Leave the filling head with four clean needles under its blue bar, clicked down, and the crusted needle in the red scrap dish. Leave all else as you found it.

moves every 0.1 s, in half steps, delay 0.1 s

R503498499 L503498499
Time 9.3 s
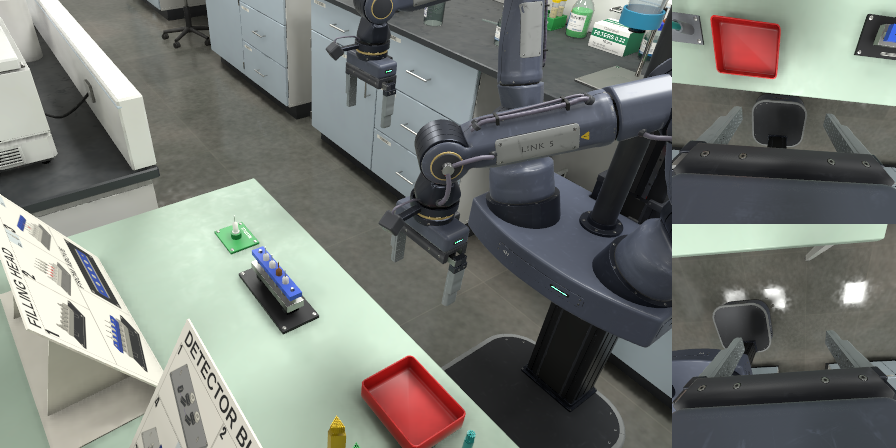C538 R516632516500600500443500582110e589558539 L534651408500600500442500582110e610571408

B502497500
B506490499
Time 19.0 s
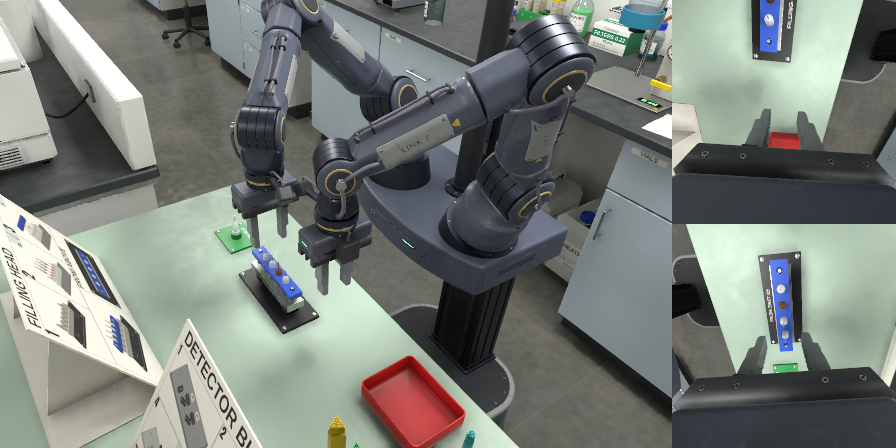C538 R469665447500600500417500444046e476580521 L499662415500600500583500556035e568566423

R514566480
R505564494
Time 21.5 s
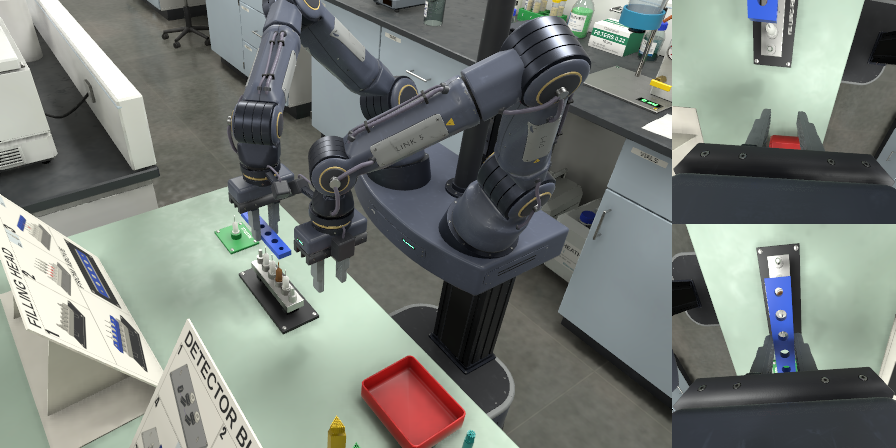C538 R465663452500600500417500444025e476578526 L496662418500600500583500556035e565566423

R446504594e489492571 L426508575
R449504595 L426514575
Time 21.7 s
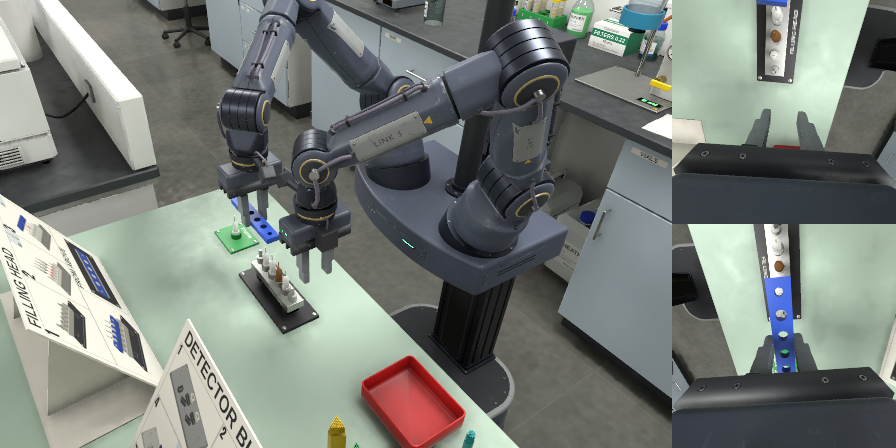C538 R457663465500600500417500444025e475575538 L487663427500600500583500556035e554569425

R456504596 L436528564
R461504595 L450544551
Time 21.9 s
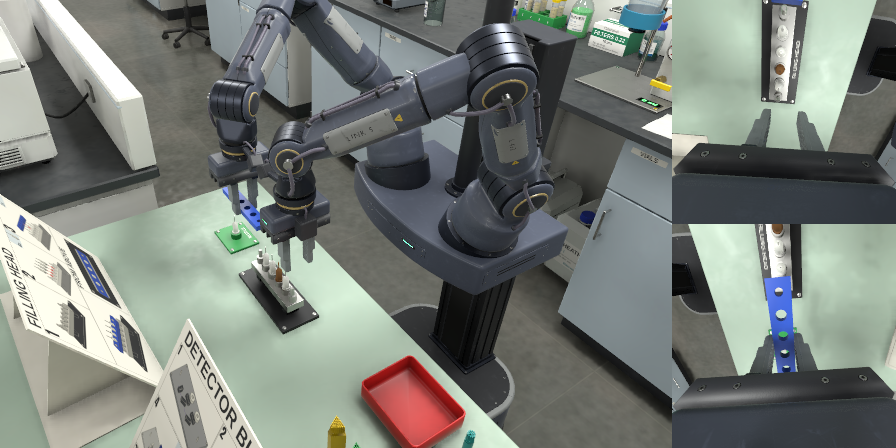C538 R451663475500600500417500444025e476574546 L479666435500600500583500556035e546572427

R464504596 L471558530
R467504600 L489562512
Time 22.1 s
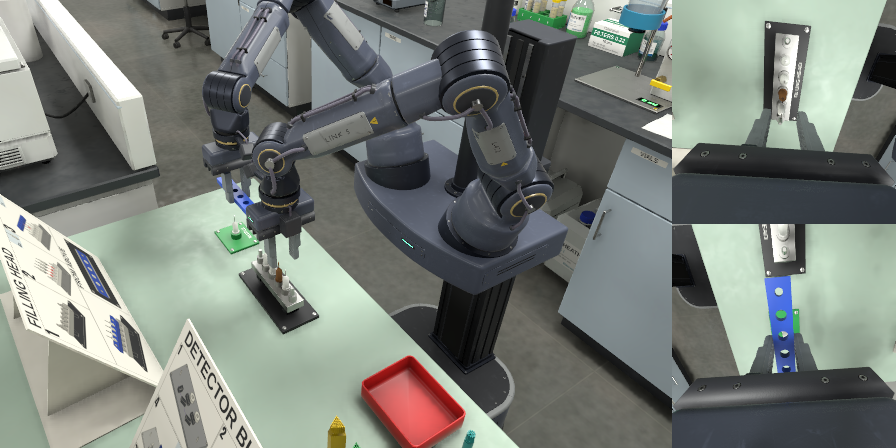C538 R448664483500600500417500444025e476573549 L475670439501600500583499556035e543573428

R468504598 L499548502
R469506596 L503530499
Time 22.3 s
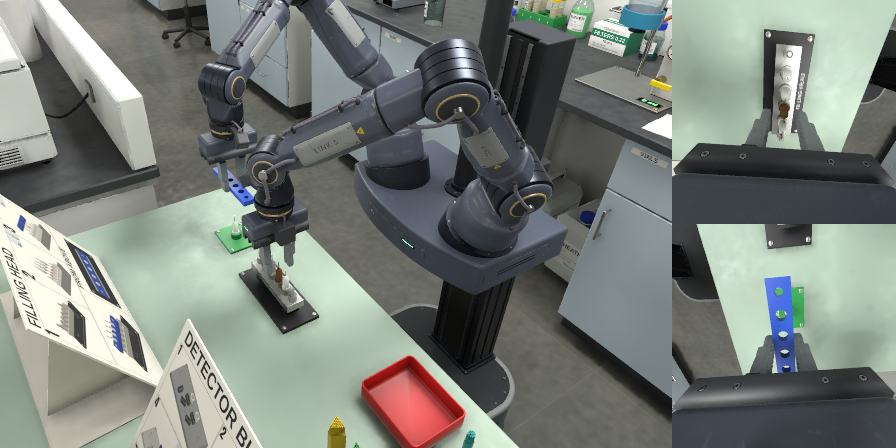C538 R443665497500600500417500444025e480571559 L473678441500600500583500556035e537577428

R468506598 L503514499
R469504596
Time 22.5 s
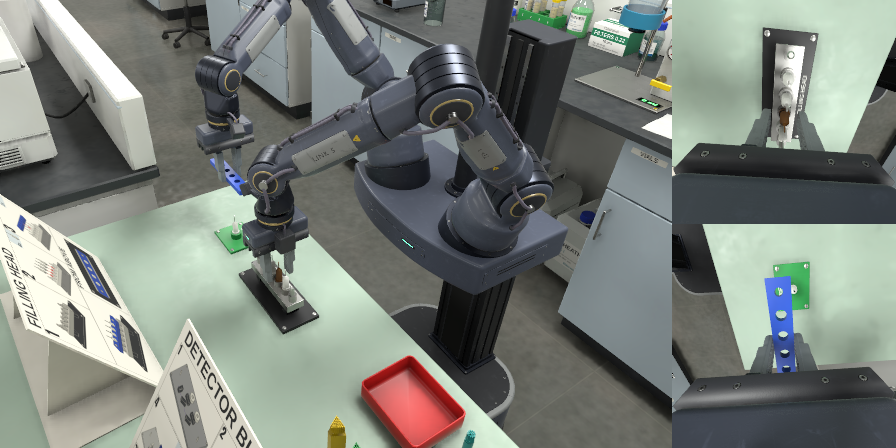C538 R439666508500600500417500444025e483570564 L473681440500600500583500556035e536578428

R473502585 L503498499
R479502568
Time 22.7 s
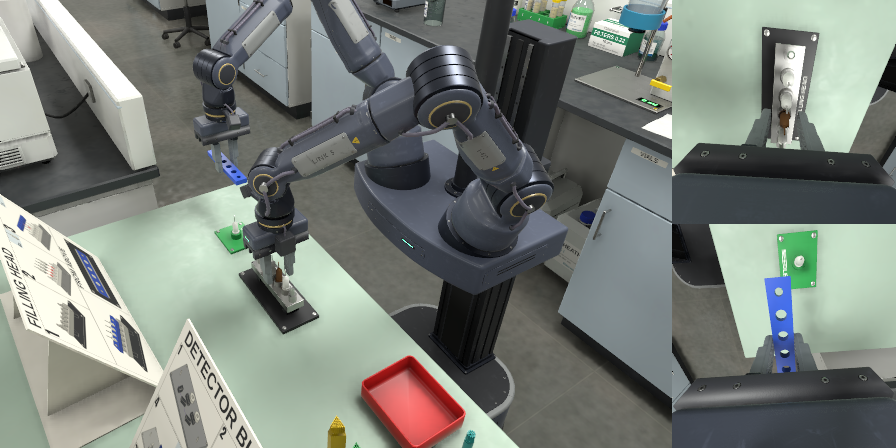C538 R437666516500600500417500444025e484570566 L473681440500600500583500556035e536578428

R484502548
R493500528
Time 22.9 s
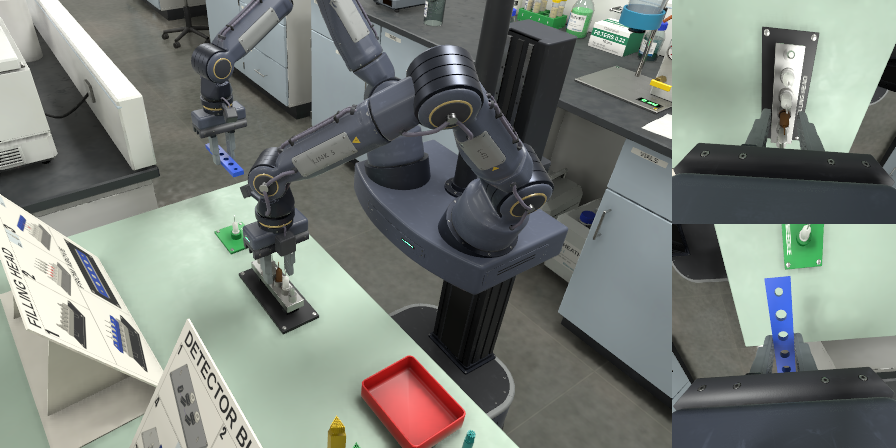C538 R434666524500600500417500444025e485569569 L473681440500600500583500556035e536578428

R498498513
hold
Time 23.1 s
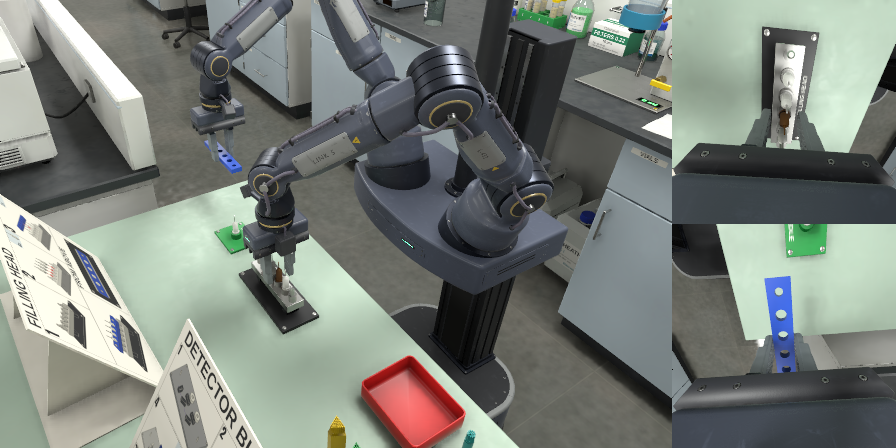C538 R433667527500600500417500444025e486569570 L473681440500600500583500556035e537578428

hold
hold
hold
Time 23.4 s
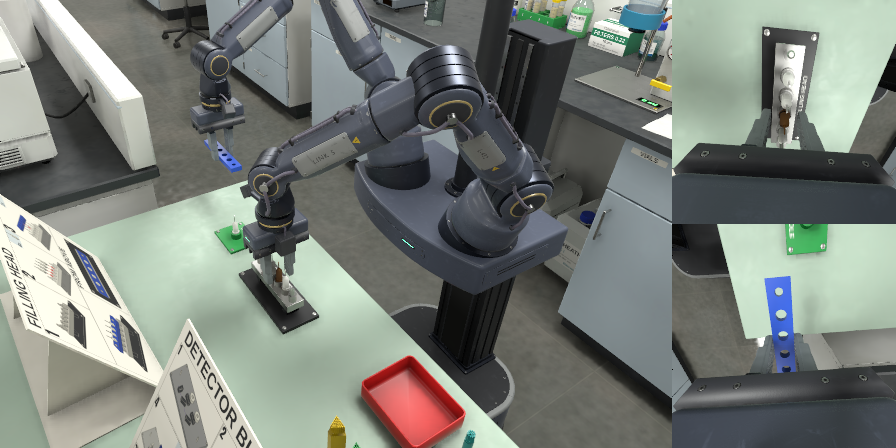C538 R433667527500600500417500444025e486569570 L473681440500600500583500556035e537578428

R505498496 L504498497
hold
hold
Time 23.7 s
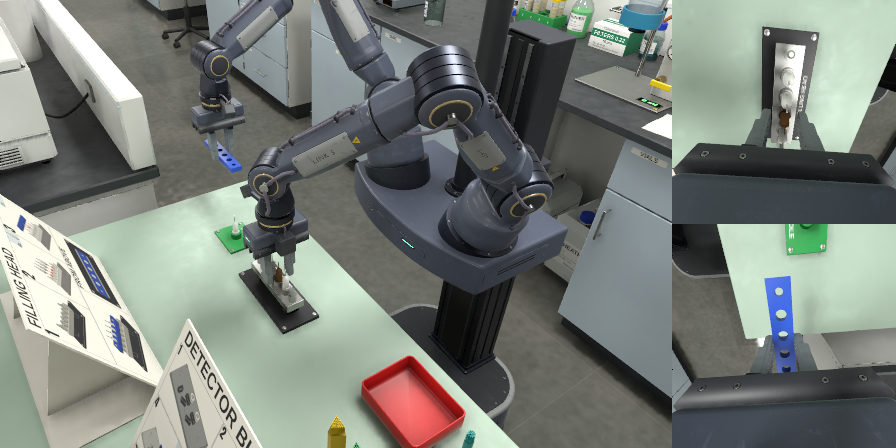C538 R433667527500600500417500444025e486569570 L473681440500600500583500556035e537578427

hold
L504500502500500500487
L504500502500500500465
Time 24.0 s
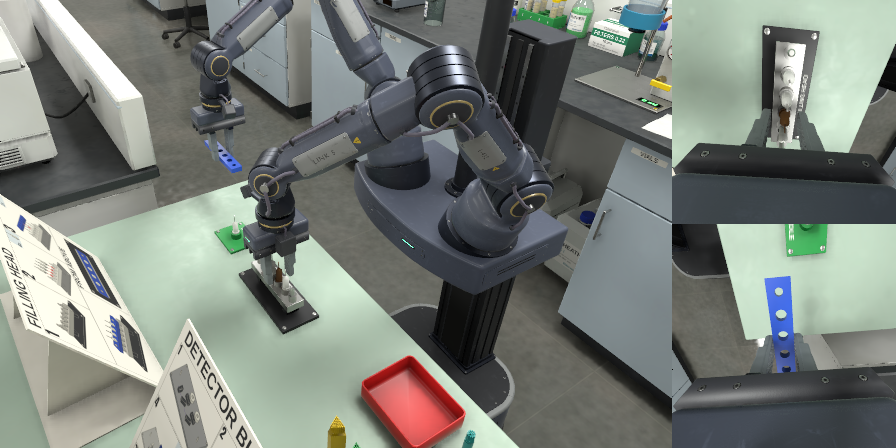C538 R433667527500600500417500444025e486569570 L473681440500600500583500556035e537578427

hold
hold
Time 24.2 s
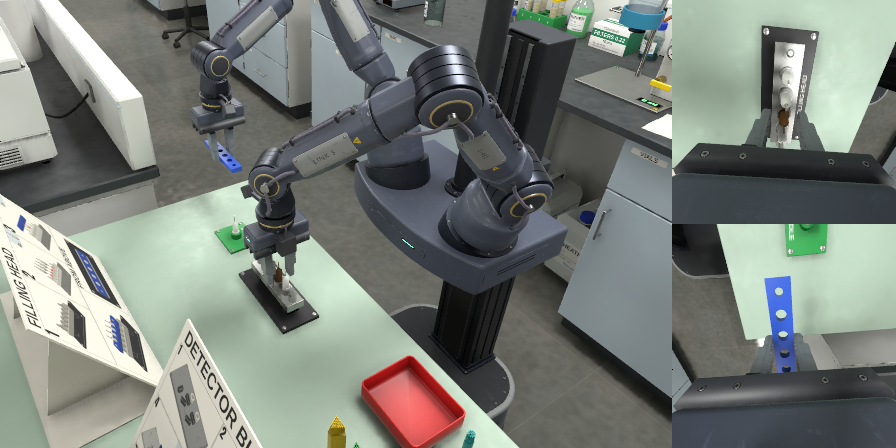C538 R433667527500600500417500444025e486569570 L473681440500600500583500556035e537578428

hold
hold
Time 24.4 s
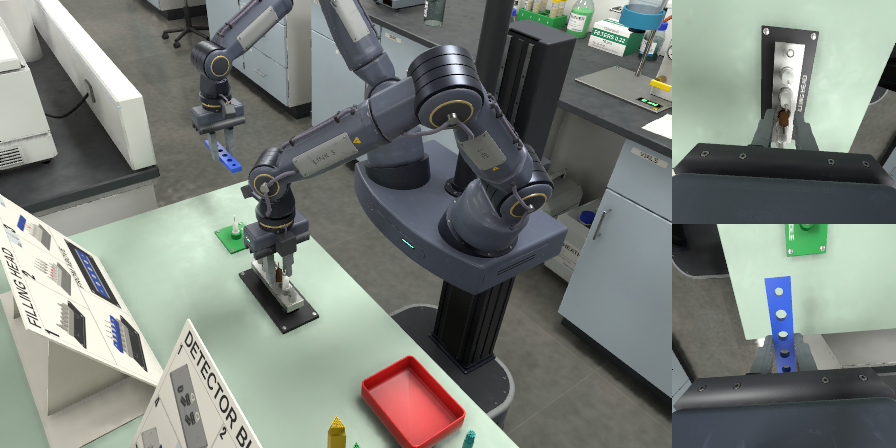C538 R433667527500600500417500444025e486569570 L473681440500600500583500556018e537578428

hold
L503496499
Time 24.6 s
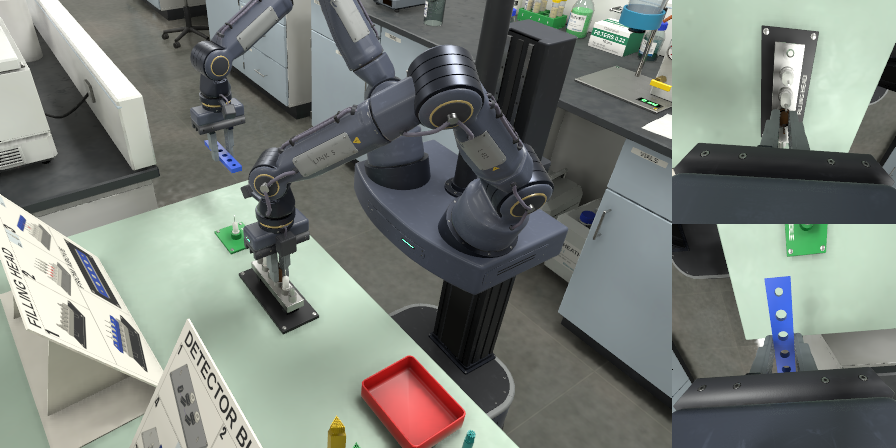C538 R433667527500600500417500444025e486569570 L473681440500600500583500556011e537578428

L503486499
L502474501
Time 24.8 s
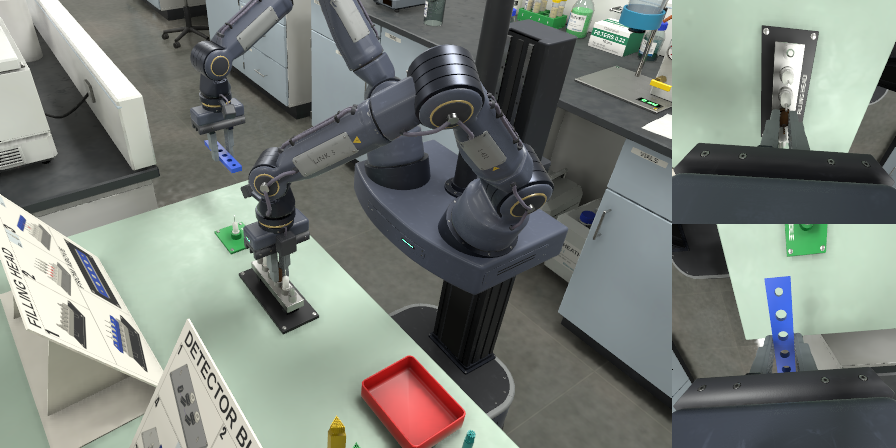C538 R433667527500600500417500444025e486569570 L473680440500600500583500556011e537577428

L504456502
L506438496
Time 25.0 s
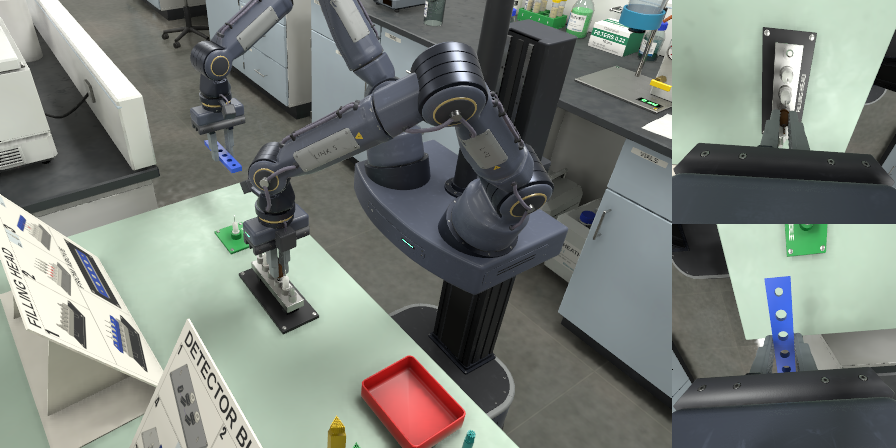C538 R433667527500600500417500444025e486569570 L473677440500600500583500556011e538577428

L517428484
L532428469
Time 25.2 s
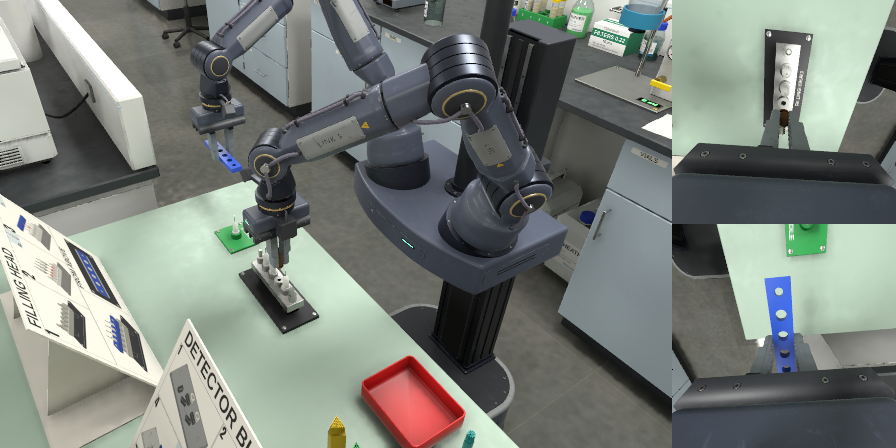C538 R433667527500600500417500444025e486569570 L475668439500600500583500556011e544573428

L550452449
L565482434
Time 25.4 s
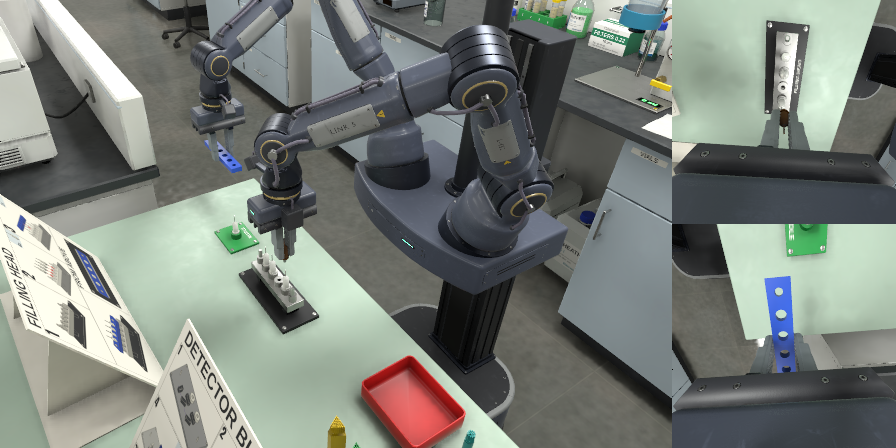C538 R433667527500600500417500444025e486569570 L479662434500600500583500556011e550570427

L572502424
L570512428
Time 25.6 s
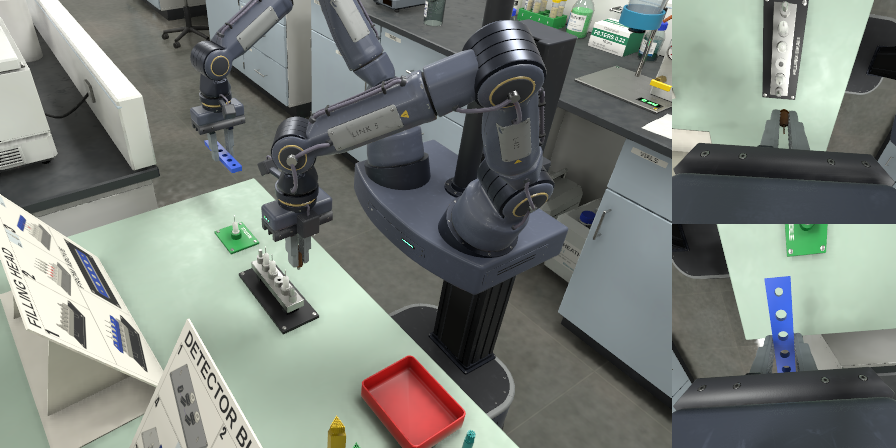C538 R433667527500600500417500444025e486569570 L485662428500600500583500556011e554568425

L573520427
L573524427
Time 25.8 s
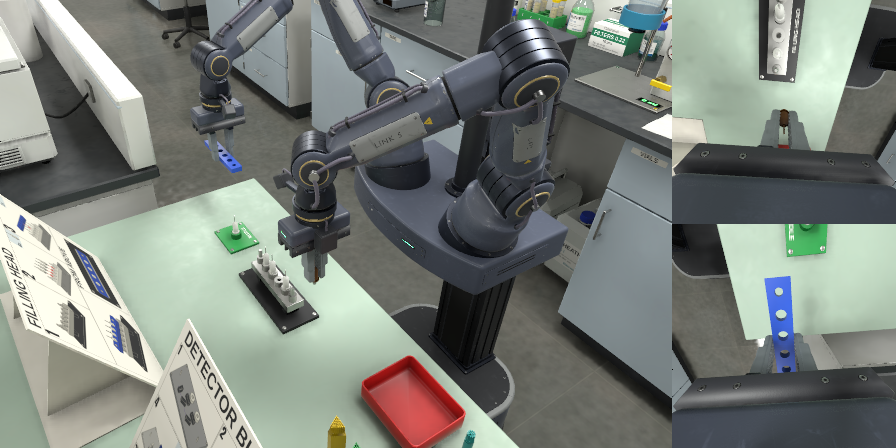C538 R433667527500600500417500444025e486569570 L493663420500600500583500556011e560567423

L571526426
L568526429
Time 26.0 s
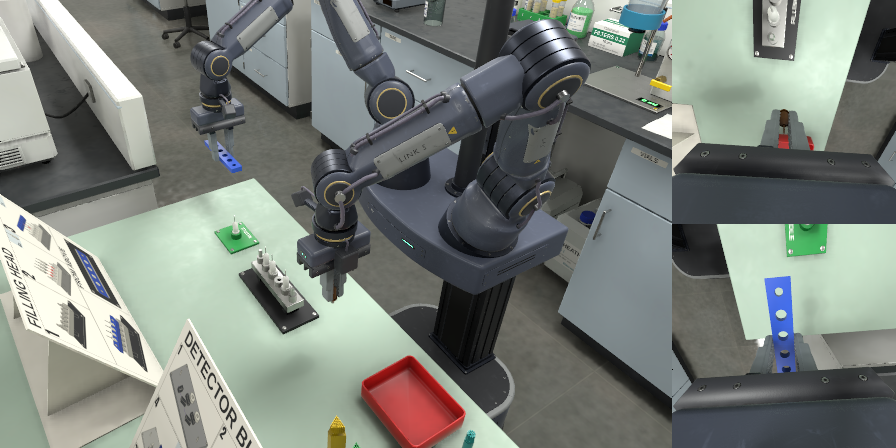C538 R433667527500600500417500444025e486569570 L503667409500600500583500556011e568567421

L569526430
L572528429
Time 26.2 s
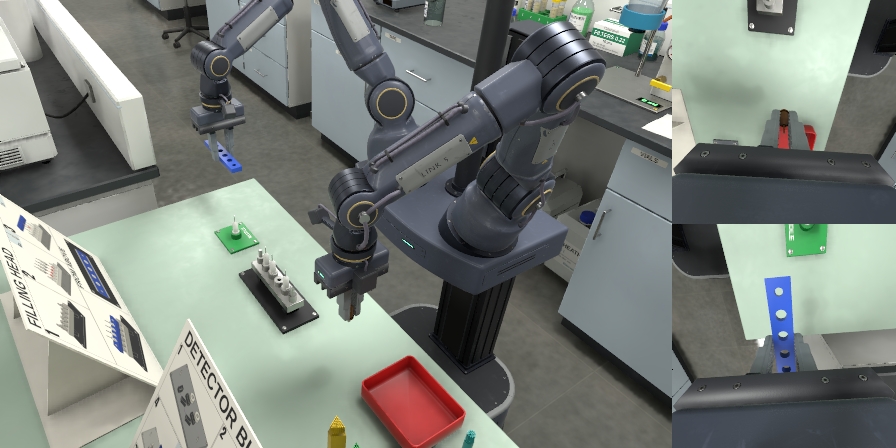C538 R433667527500600500417500444025e486569570 L508669404500600500583500556011e570567420

L569526430
L567526431
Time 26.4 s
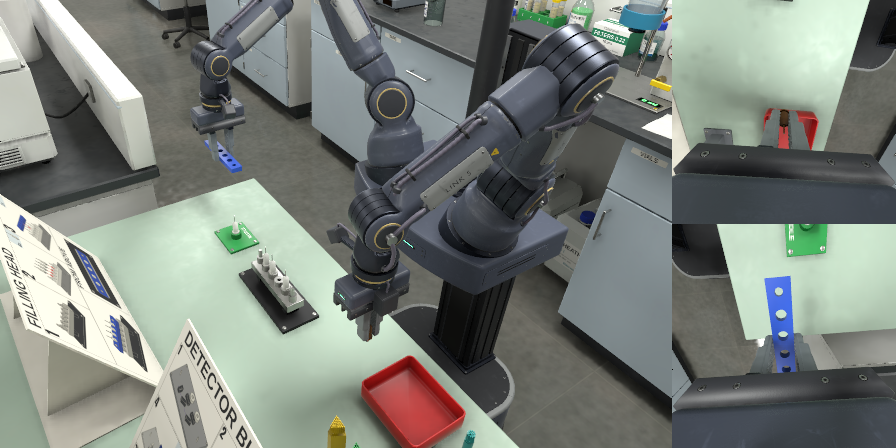C538 R433667527500600500417500444025e486569570 L516673396500600500583500556011e574567419

L557522441
L549518453
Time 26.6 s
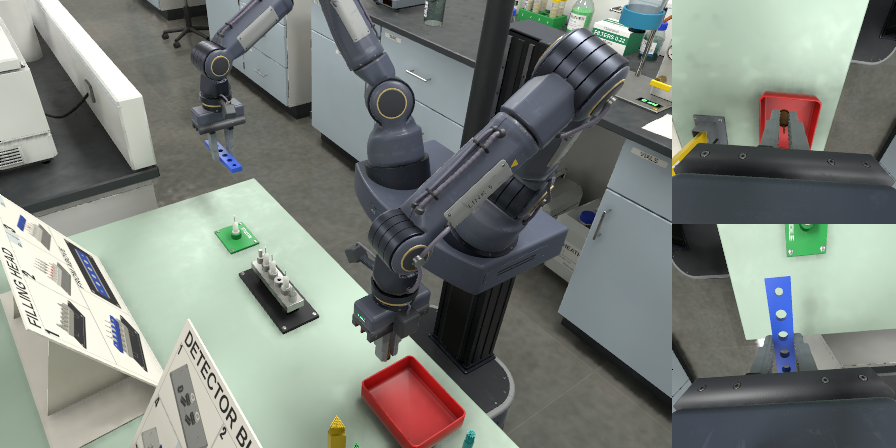C538 R433667527500600500417500444025e486569570 L522676388500600501583500556011e576568417

L532512469
L521506481
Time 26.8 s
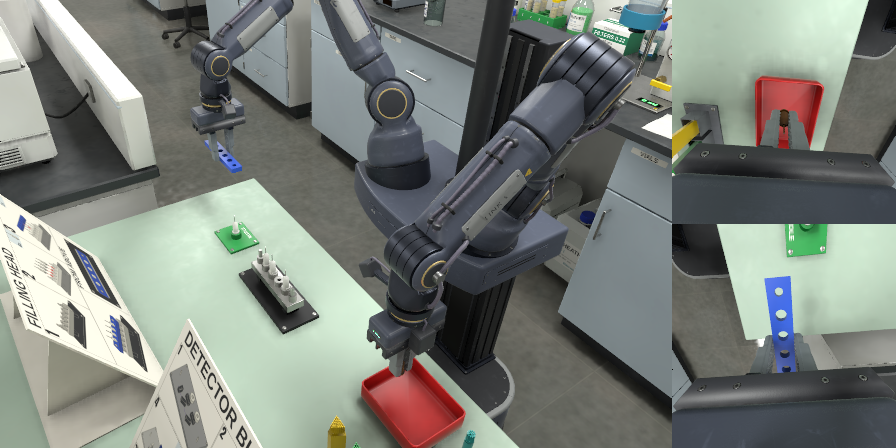C538 R433667527500600500417500444025e486569570 L527678383500600500583500556011e578569415

hold
L503498499
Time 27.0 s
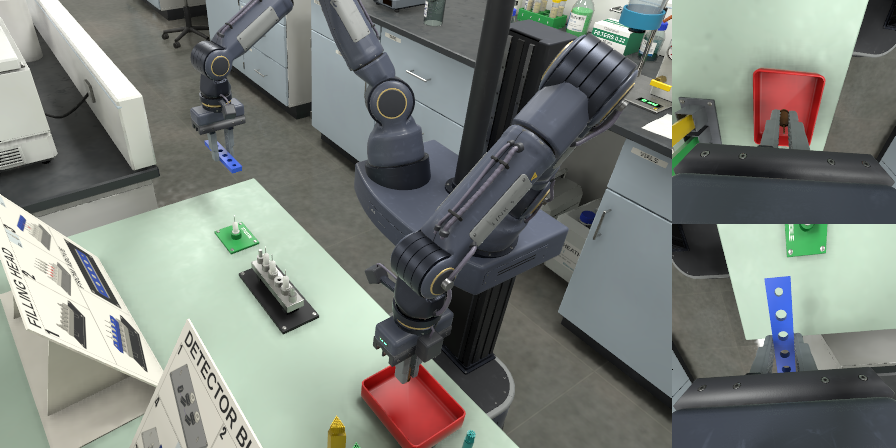C538 R433667527500600500417500444025e486569570 L529678382500600500583500556011e579569415

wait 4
L501500503
hold
hold
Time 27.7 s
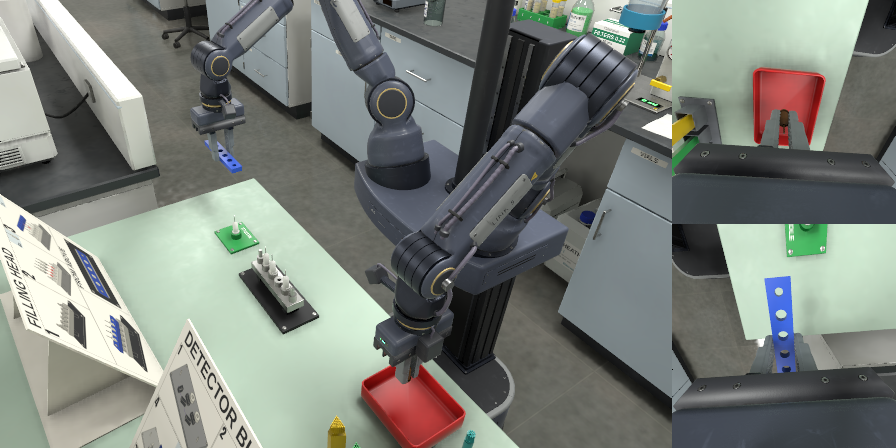C538 R433667527500600500417500444025e486569570 L528678382500600500583500556011e579569415

hold
L502518501
L502538501
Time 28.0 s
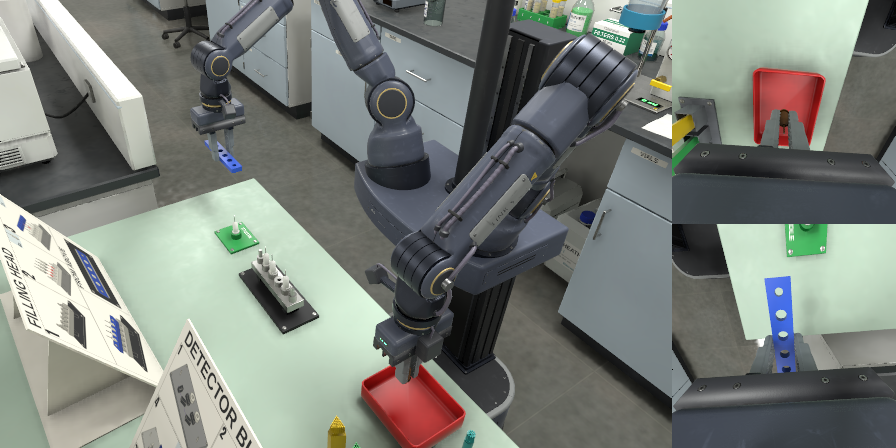C538 R433667527500600500417500444025e486569570 L528678382500600500583500556011e579569415

L502550501
L502548501
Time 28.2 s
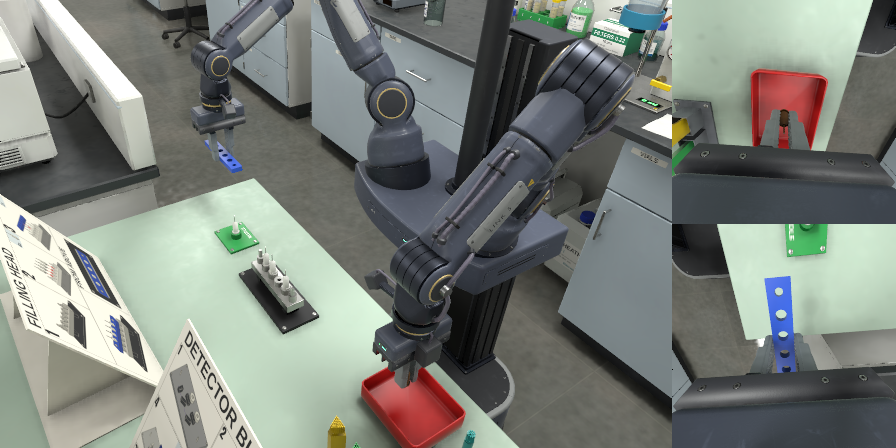C538 R433667527500600500417500444025e486569570 L528682382500600500583500556011e577570413

L502538501
L502522501499500502523
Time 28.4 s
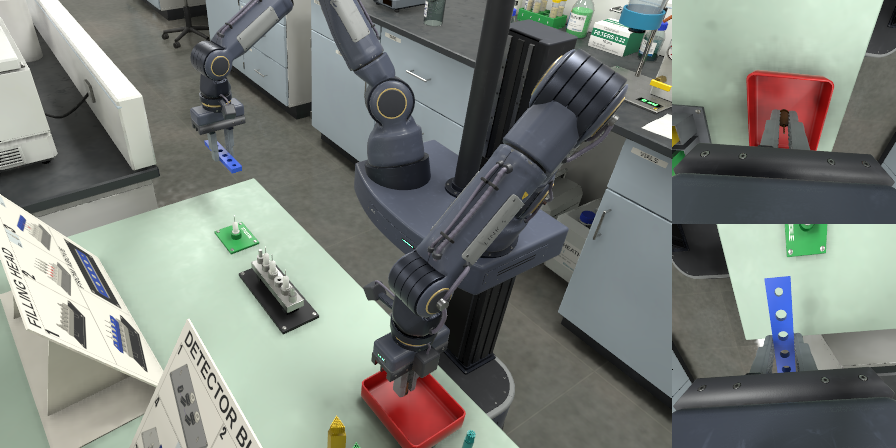C538 R433667527500600500417500444025e486569570 L528689382500600500583499556011e574573410

L502510501
hold
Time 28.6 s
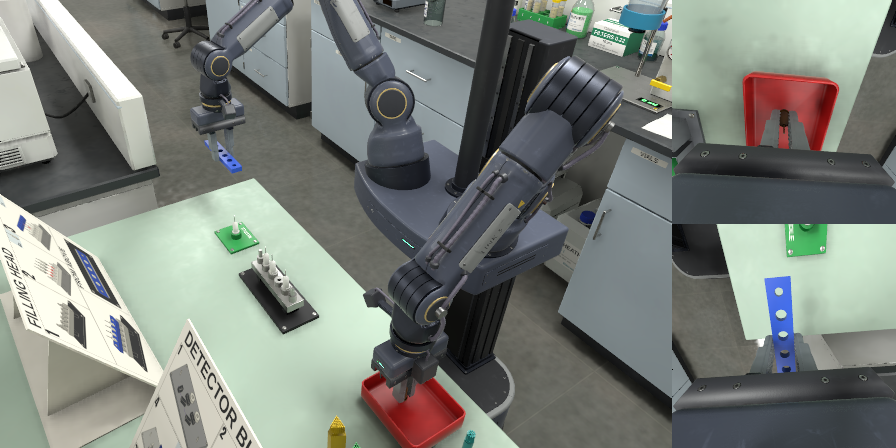C538 R433667527500600500417500444025e486569570 L528691382500600500583500556011e574574409

hold
hold
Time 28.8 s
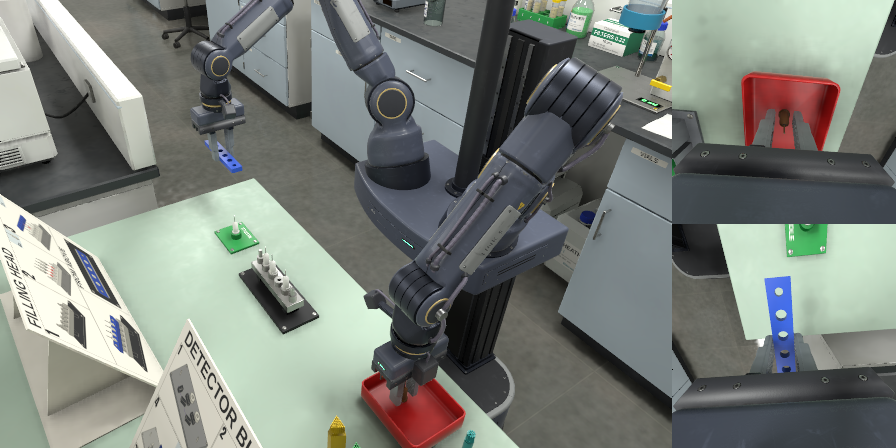C538 R433667527500600500417500444025e486569570 L528691382500600500583500556034e573574409

hold
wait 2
L502482501
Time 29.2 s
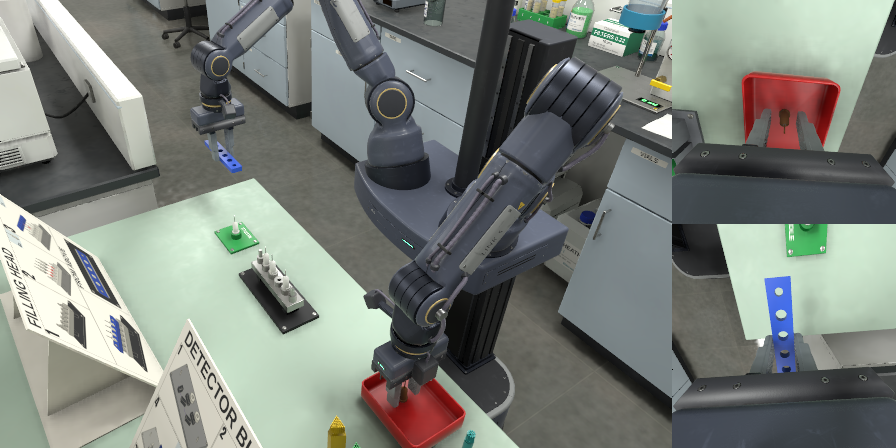C538 R433667527500600500417500444025e486569570 L528691382500600500583500556034e573574409

L501462503
L498434504
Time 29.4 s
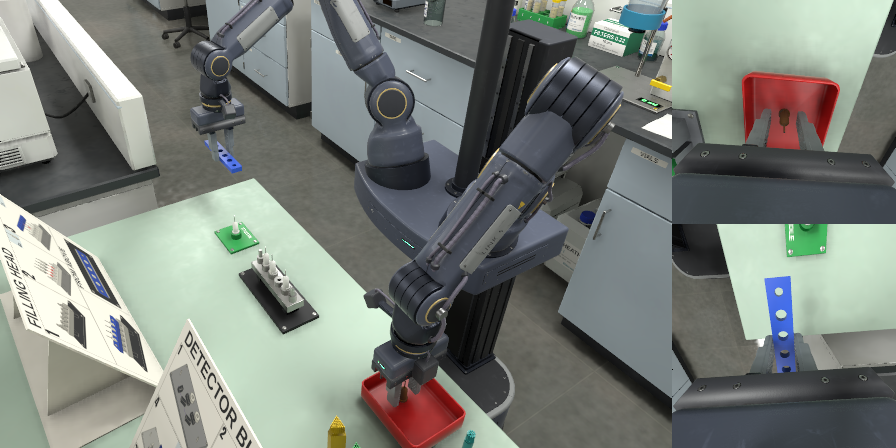C538 R433667527500600500417500444025e486569570 L528690382500600500583500556034e574573410

L496414507
L483410525
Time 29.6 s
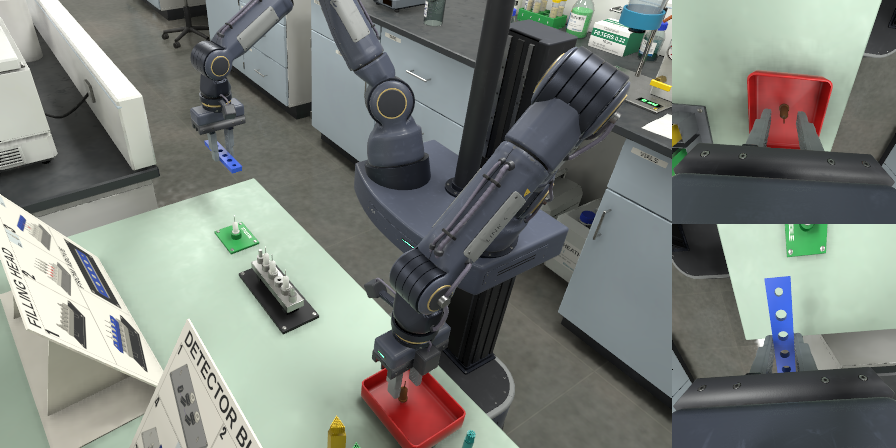C538 R433667527500600500417500444025e486569570 L528683382500600500583500556034e577571413

L465422547
L449452566
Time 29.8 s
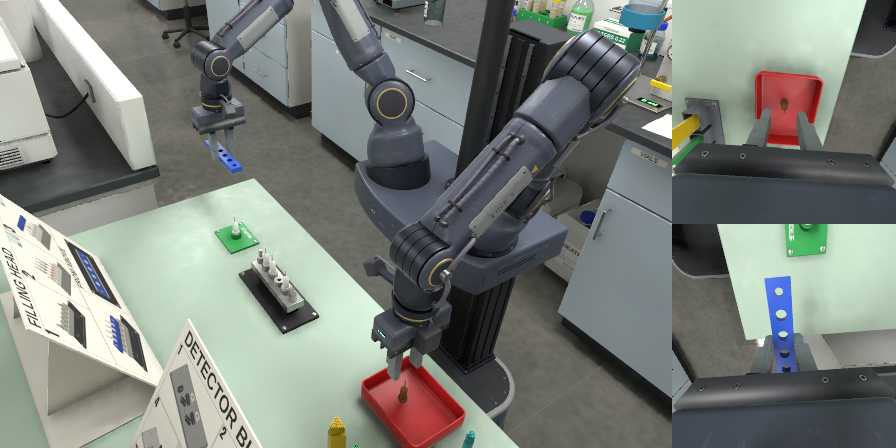C538 R433667527500600500417500444025e486569570 L525671386499600500583501556034e580566419

L440476577
L438490583
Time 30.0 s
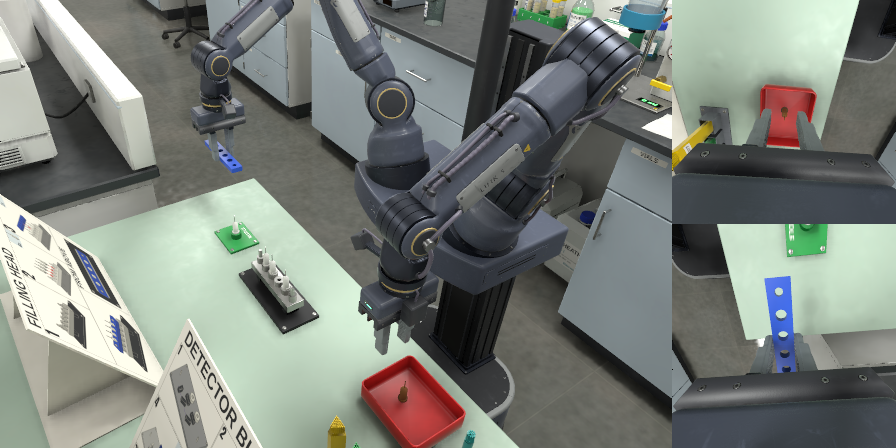C538 R433667527500600500417500444025e486569570 L521667391499600500583501556034e580565420

L438498583
L435500584500500500500
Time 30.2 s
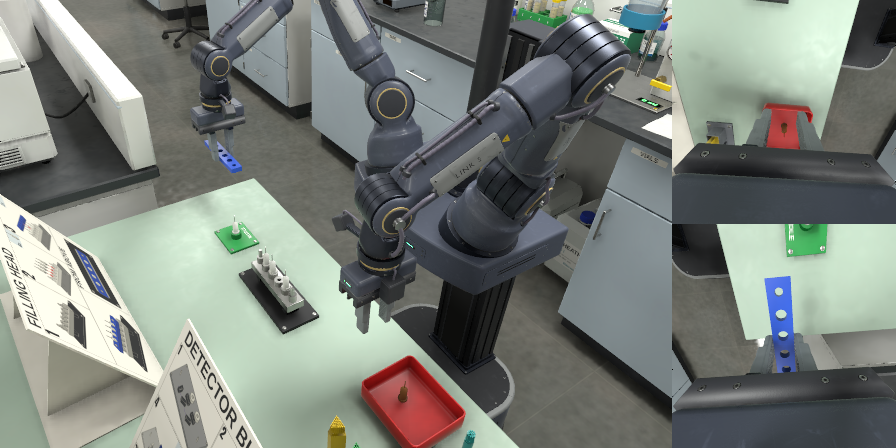C538 R433667527500600500417500444025e486569570 L514666400500600500583500556034e577565421

L435500584
L435498584500500500500
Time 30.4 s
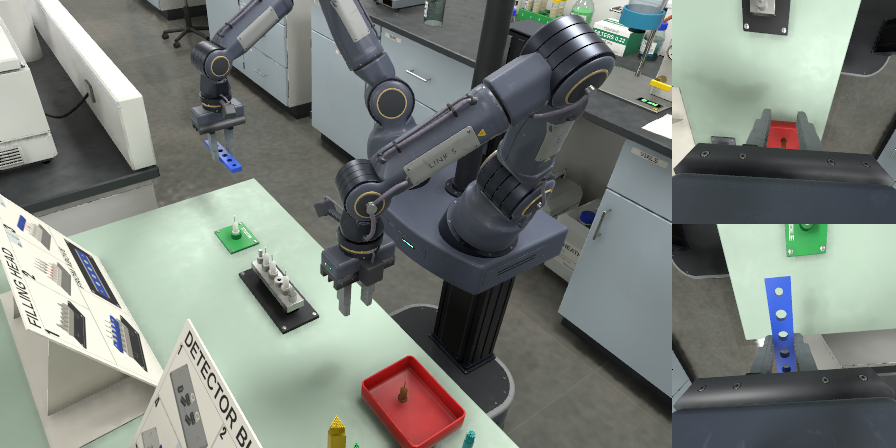C538 R433667527500600500417500444025e486569570 L506666410500600500583500556034e572565422

L438498583
L435498584
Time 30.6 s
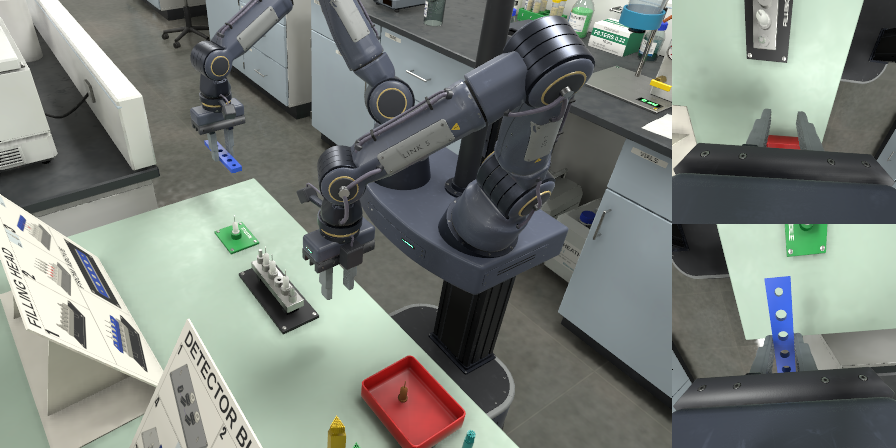C538 R433667527500600500417500444025e486569570 L499666419500600500583500556034e566566423

L435500584
L436500582
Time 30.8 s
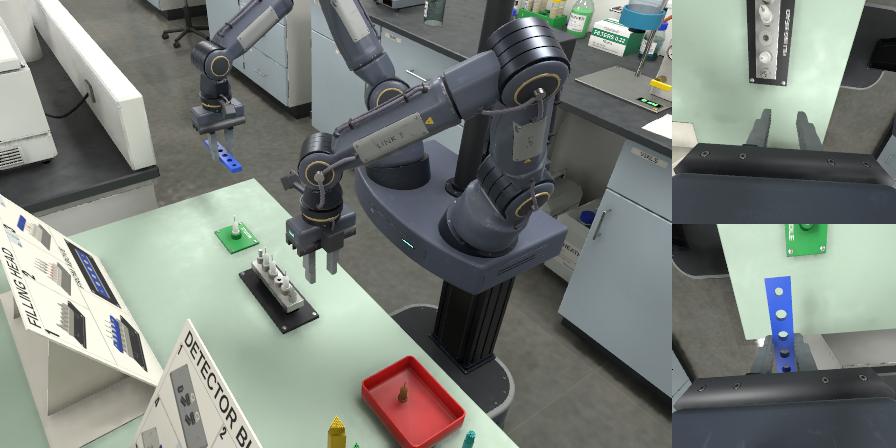C538 R433667527500600500417500444025e486569570 L492666428500600499583500556034e559567424

L436498582
L437498580
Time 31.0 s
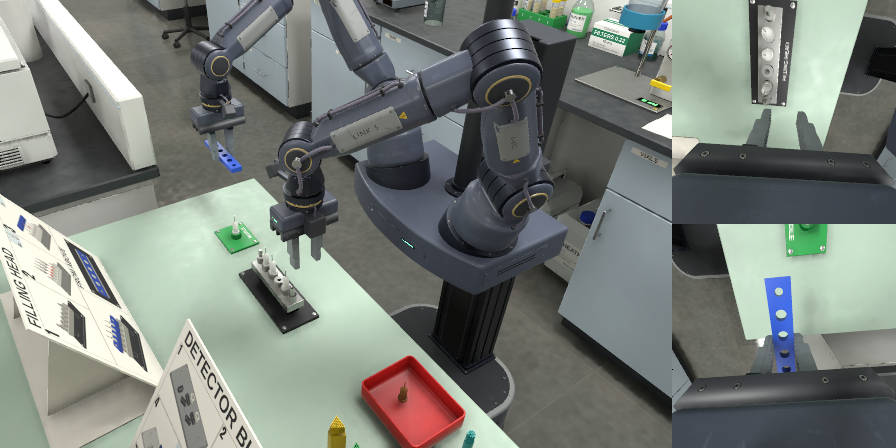C538 R433667527500600500417500444025e486569570 L483666440500600499583500556034e548570428

L438500583
L438500583
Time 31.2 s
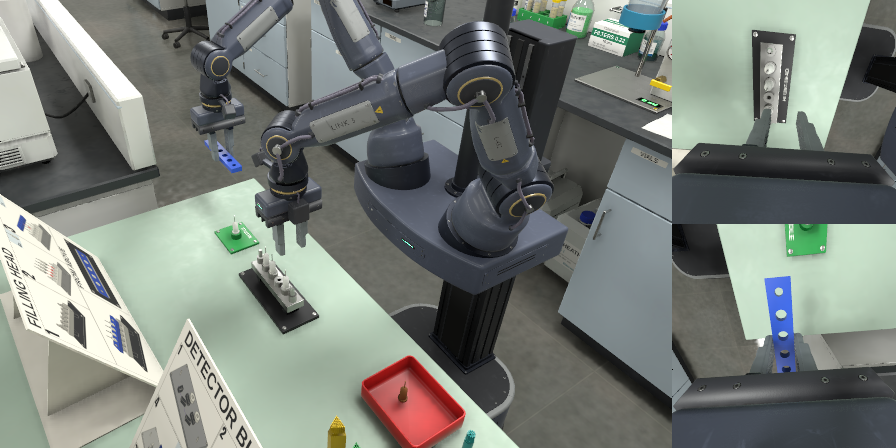C538 R433667527500600500417500444025e486569570 L477666446501600499583500556034e545571430

L436498582
L435498584
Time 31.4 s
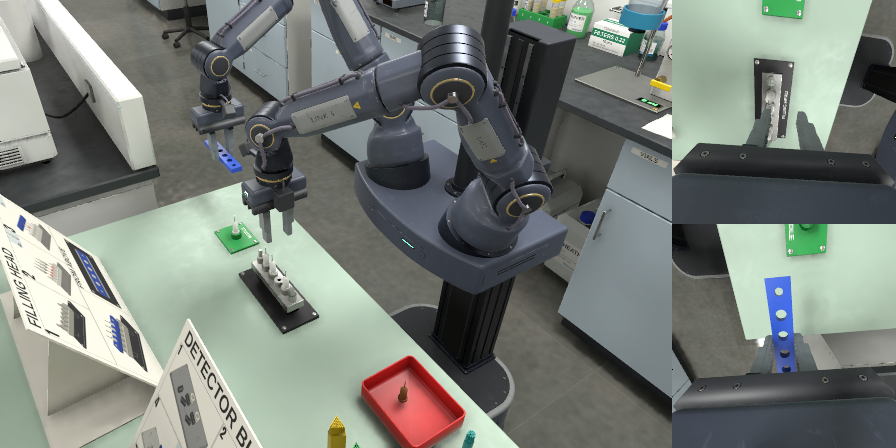C538 R433667527500600500417500444025e486569570 L470666455501600499583500556034e537573435

L436500582
L440502579
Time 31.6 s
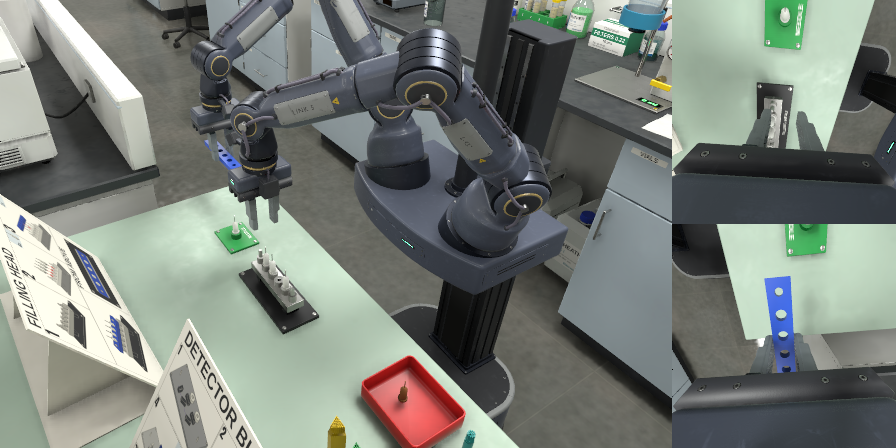C538 R433667527500600500417500444025e486569570 L462666465501600500583500556034e530577440

L440508579
L446524571
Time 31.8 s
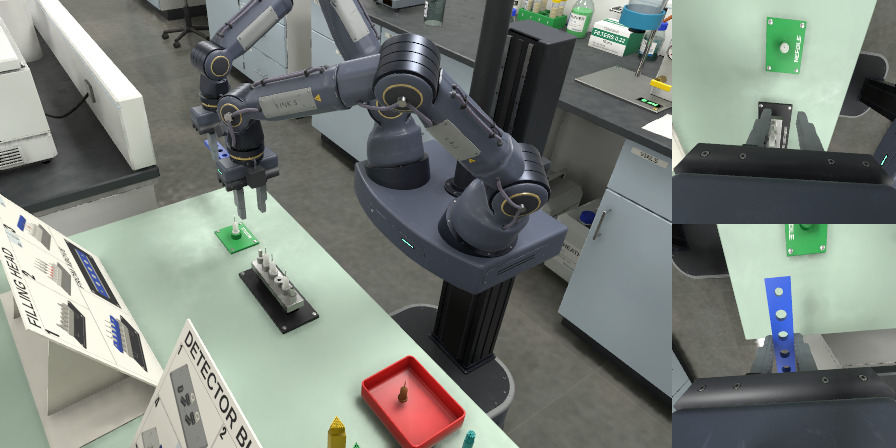C538 R433667527500600500417500444025e486569570 L456666474501600499583500556034e524581446

L454542560
L468556540
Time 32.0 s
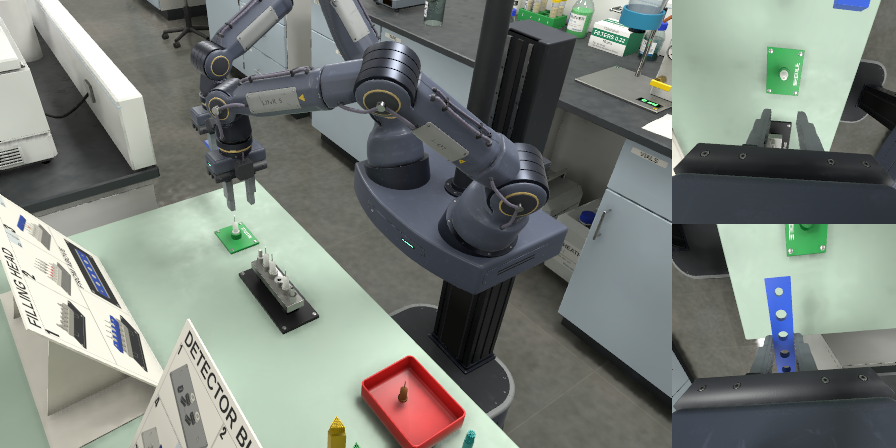C538 R433667527500600500417500444025e486569570 L449669482501600499583500556034e518586453

L483568525
L493568510
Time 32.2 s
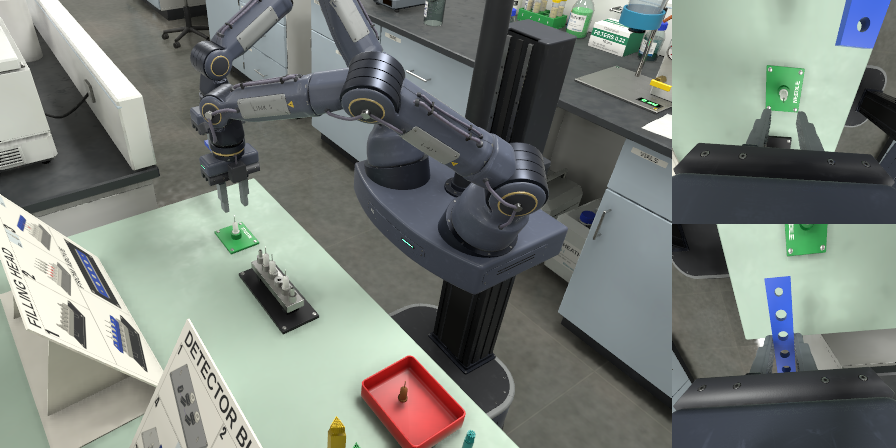C538 R433667527500600500417500444025e486569570 L445675487501600499583500556034e513592457

L499562502
L504546497
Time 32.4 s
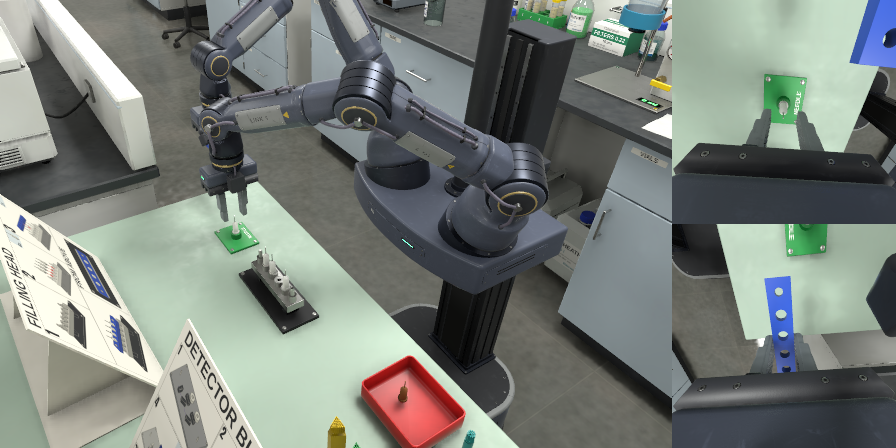C538 R433667527500600500417500444025e486569570 L444685488501600499583500556034e510597459

L505528498
L503512499
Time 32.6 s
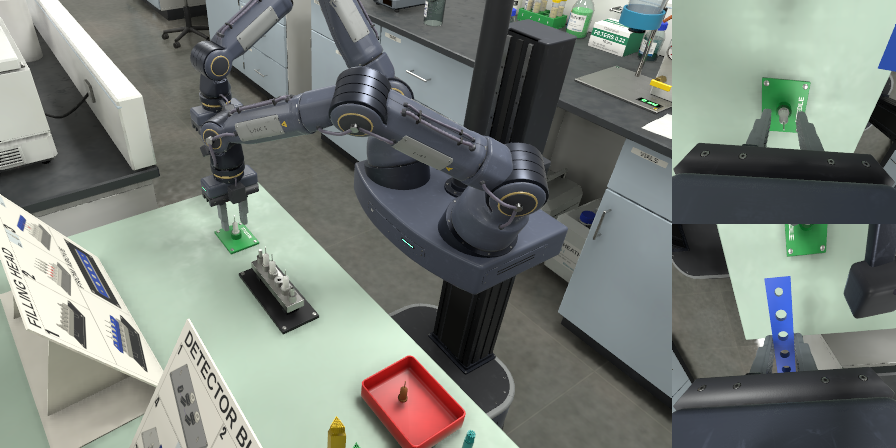C538 R433667527500600500417500444025e486569570 L444689488500600500583500556034e509598459

hold
hold
